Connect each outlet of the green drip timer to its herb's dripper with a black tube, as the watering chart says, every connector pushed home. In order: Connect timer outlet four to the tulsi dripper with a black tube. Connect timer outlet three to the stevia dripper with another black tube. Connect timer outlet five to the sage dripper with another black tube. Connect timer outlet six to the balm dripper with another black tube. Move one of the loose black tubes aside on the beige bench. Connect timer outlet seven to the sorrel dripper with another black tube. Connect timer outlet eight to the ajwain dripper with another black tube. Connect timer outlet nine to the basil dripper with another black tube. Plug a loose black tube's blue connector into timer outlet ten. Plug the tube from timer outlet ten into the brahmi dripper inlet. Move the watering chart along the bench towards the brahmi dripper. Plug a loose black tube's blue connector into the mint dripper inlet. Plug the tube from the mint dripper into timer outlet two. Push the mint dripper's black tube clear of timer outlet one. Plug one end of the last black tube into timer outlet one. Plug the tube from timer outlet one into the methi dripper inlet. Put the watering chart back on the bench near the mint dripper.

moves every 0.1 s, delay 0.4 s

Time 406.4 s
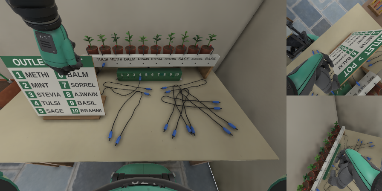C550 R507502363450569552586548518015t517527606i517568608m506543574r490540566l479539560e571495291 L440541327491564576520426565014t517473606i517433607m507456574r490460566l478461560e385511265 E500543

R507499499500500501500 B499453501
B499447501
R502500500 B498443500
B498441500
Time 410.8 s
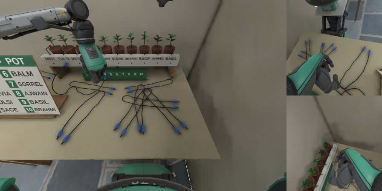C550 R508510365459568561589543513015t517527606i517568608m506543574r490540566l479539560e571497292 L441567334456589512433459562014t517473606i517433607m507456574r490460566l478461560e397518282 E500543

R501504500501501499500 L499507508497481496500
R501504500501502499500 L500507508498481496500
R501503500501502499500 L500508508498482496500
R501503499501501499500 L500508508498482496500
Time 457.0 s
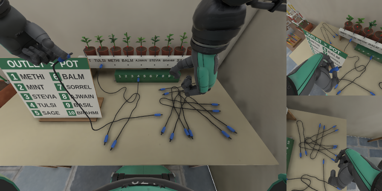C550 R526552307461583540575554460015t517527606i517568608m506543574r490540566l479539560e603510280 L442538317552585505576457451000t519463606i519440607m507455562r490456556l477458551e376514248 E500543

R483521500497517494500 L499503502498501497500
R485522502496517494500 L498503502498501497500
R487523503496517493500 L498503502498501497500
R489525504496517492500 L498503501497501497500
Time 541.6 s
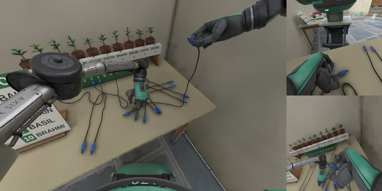C550 R542538341423559476488524596003t519534607i518556609m507546562r490544555l478542550e622529257 L484609323456587476452500588014t517473606i518433607m506457574r490460566l478461559e446539300 E500543

L500500500
L496503498
L489509495
L484514492500499500500
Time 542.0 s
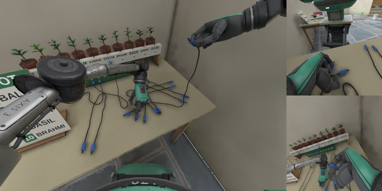C550 R542538341423559476488524596003t519534607i518556609m507546562r490544555l478542550e622529257 L484611323456586476452500588014t517473606i518433607m506457574r490460566l478461559e447541300 E500543

L483516491
L486515493
L493514497
L498512499
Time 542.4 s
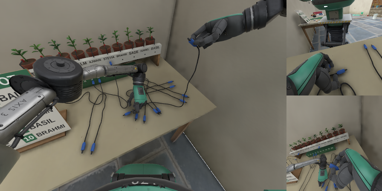C550 R542538341423559476488524596003t519534607i518556609m507546562r490544555l478542550e622529257 L481614322456587476452500588014t517473606i518433607m506457574r490460566l478461559e445542300 E500543

L500509500
L500505500
L500502500
hold
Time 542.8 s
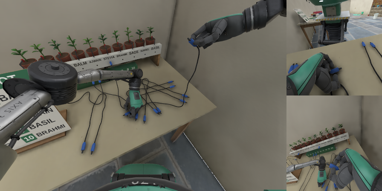C550 R542538341423559476488524596003t519534607i518556609m507546562r490544555l478542550e623529257 L477620320456587476451500587014t517473606i518433607m506457574r490460566l478461559e440544299 E500543

hold
Ll501501501
Lt499501501
hold
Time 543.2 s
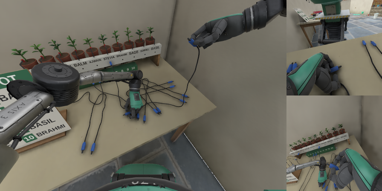C550 R542538341423559476488524596003t519534607i518556609m507546562r490544555l478542550e622529257 L477621320456587476451500587014t517473606i518433607m506457574r490460566l479461559e441545299 E500543

Lt500499501i500501501
Rt500510495i503489492m500500501 Lt500495500i500505500
Rt500509496i503489493
Ri502490493l500500501 Li501505500l500499500
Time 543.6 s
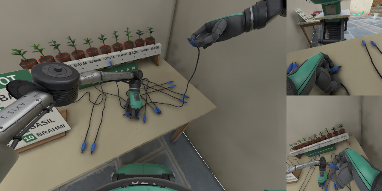C550 R542538341423559476488524596003t519534607i518556609m507546562r490544555l478542550e622529257 L477621320456587476452500587014t518473606i518433607m506457574r490460566l479461560e441545299 E500543

Rt500508497i502490494 Li500505500
Rt500508496i499491494
Lt499497500i499500500
Lt499497500i500498500
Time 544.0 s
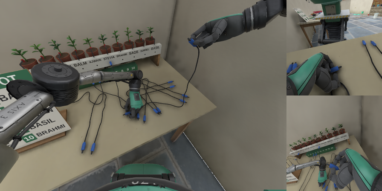C550 R542538341423559476488524596003t518533607i521556609m507546563r490544555l478542550e622529257 L477621320456587476452500587009t518471606i518437608m506457574r490460566l479461560e441545299 E500543

Lt499496500
Lt499496500i500499500
Ri502492495
Lt500496500
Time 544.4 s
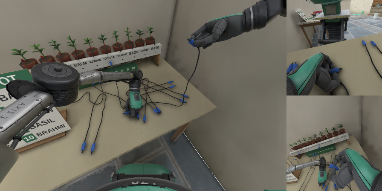C550 R542538341423559476488524596003t518533607i518556609m507546563r490544555l478542551e622529257 L477621320456587476451500587005t518468606i518439608m506457574r490460566l479461560e441545299 E500543

Lt499500499i500501499
Lt500496497i501506497m500500498r500499498l500500498
Lt500491495i502510495m500500497r500500497
Lt501489494i502511495m500500497r500500497l500500497
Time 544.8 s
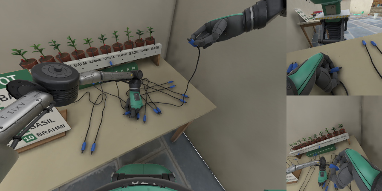C550 R542538341423559476488524596003t518533607i519556609m507546563r490544555l478542551e622529257 L477621320456587476451500587004t518466607i518438608m506457574r490460566l479461560e441545299 E500543

Lm500500497r500500497
Lt501489495m500500497r500500497l501500498
Li502510496m500500497r500500497l501499498
Lm500500497r500500497l500499498
